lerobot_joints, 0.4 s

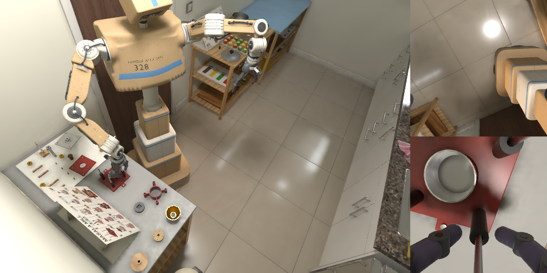R joints 56 37 -99 70 -53 -16 -9, 355 -332 68, 0 0 -100, -64 77 0, 32, tips 0 -25 146, 0 24 147. L joints 126 -13 104 92 84 34 -76, 385 415 503, 0 0 -100, 0 -100 0, 126, tips 0 75 146, 0 -74 147. Torso joints 743. Base. Camera 1088 -349 1305, -48 38 -79, 50 86 10
{"right_j1.pos": 56.4, "right_j2.pos": 36.7, "right_j3.pos": -98.8, "right_j4.pos": 70.4, "right_j5.pos": -53.2, "right_j6.pos": -15.8, "right_j7.pos": -9.2, "right_grip.pos": 26, "right_thumb_x.pos": 0.0, "right_thumb_y.pos": -24.8, "right_thumb_z.pos": 146.4, "right_index_x.pos": 0.0, "right_index_y.pos": 24.0, "right_index_z.pos": 146.7, "left_j1.pos": 125.5, "left_j2.pos": -12.9, "left_j3.pos": 104.1, "left_j4.pos": 91.7, "left_j5.pos": 83.8, "left_j6.pos": 34.2, "left_j7.pos": -76.4, "left_grip.pos": 100, "left_thumb_x.pos": 0.0, "left_thumb_y.pos": 74.5, "left_thumb_z.pos": 146.0, "left_index_x.pos": 0.0, "left_index_y.pos": -74.1, "left_index_z.pos": 146.5, "t1.pos": 743.0, "forward.pos": 0.0, "left.pos": 0.0, "turn_left.pos": 0.0}

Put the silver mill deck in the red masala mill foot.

{"right_j1.pos": 62.5, "right_j2.pos": 43.4, "right_j3.pos": -95.3, "right_j4.pos": 85.1, "right_j5.pos": -63.2, "right_j6.pos": -17.5, "right_j7.pos": -2.0, "right_grip.pos": 27, "right_thumb_x.pos": 0.0, "right_thumb_y.pos": -25.3, "right_thumb_z.pos": 146.3, "right_index_x.pos": 0.0, "right_index_y.pos": 24.5, "right_index_z.pos": 146.7, "left_j1.pos": 125.6, "left_j2.pos": -12.9, "left_j3.pos": 104.1, "left_j4.pos": 91.7, "left_j5.pos": 83.8, "left_j6.pos": 34.2, "left_j7.pos": -76.4, "left_grip.pos": 100, "left_thumb_x.pos": 0.0, "left_thumb_y.pos": 74.5, "left_thumb_z.pos": 146.0, "left_index_x.pos": 0.0, "left_index_y.pos": -74.1, "left_index_z.pos": 146.5, "t1.pos": 743.0, "forward.pos": -0.2, "left.pos": -0.1, "turn_left.pos": 0.0}
